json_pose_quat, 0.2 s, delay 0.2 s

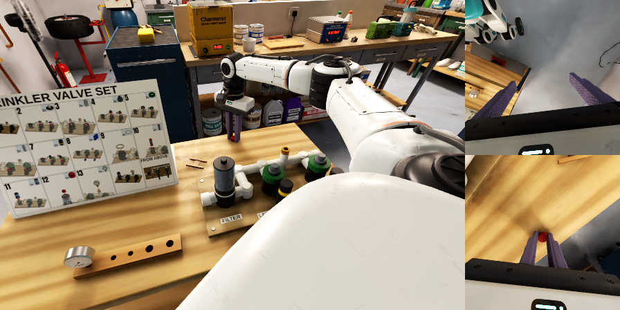R 521 -546 16, 0 0 -100, 100 10 0, 21. L 345 440 339, 0 0 -100, 0 100 0, 128. Base. Head -50 42. Camera 124 -64 487, 48 -57 -67, -77 -64 0
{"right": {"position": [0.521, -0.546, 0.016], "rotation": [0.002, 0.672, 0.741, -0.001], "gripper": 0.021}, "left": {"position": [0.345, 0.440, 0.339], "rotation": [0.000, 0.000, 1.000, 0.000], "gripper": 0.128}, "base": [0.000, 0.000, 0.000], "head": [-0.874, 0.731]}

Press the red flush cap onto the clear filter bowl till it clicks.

{"right": {"position": [0.520, -0.544, 0.029], "rotation": [0.003, 0.672, 0.741, -0.001], "gripper": 0.000}, "head": [-0.872, 0.732]}
